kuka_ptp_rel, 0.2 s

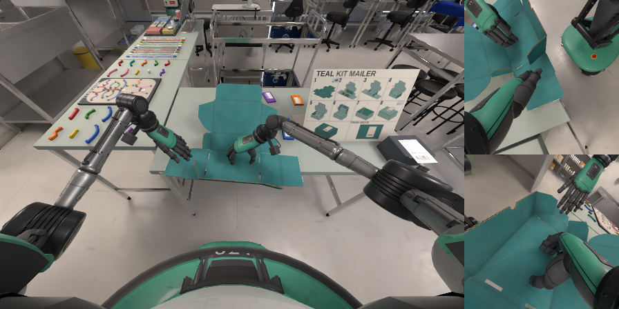R joints 51 30 -65 78 88 -63 -57, 462 -42 798, -7 1 -100, 0 100 1, 61, tips 14 8 125, 21 85 125, 4 84 125, -12 86 121, -28 88 109. L joints 30 33 -21 95 48 -103 -62, 453 271 859, -3 47 -88, -7 88 47, 30, tips 56 -104 74, 27 -143 97, 4 -153 102, -18 -145 97, -40 -122 85. Torso joints 297. Base. Head 0 50. Camera 104 0 1342, 59 0 -81, 0 -100 0

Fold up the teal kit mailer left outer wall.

R: GRIP(62.7)
L: PTP_REL {A1 0.05, A2 0.02, A3 -0.06, A4 -0.01, A5 0.03, A6 0.00, A7 0.04}
